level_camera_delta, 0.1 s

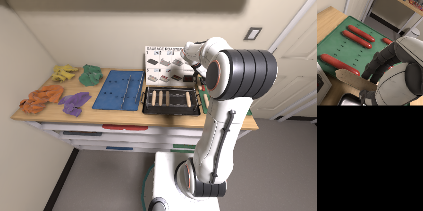R 300 553 632, 0 99 15, 100 1 -4, 21, tips 22 46 176, 34 88 178, 9 89 177, -14 61 80, -31 60 72. Base. Head 3 53. Camera 1535, 0 80 60, 100 0 0

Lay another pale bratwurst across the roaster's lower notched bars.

R455497478499500501485t501510497i498495499m500496499r500500500l501500500 B500500500
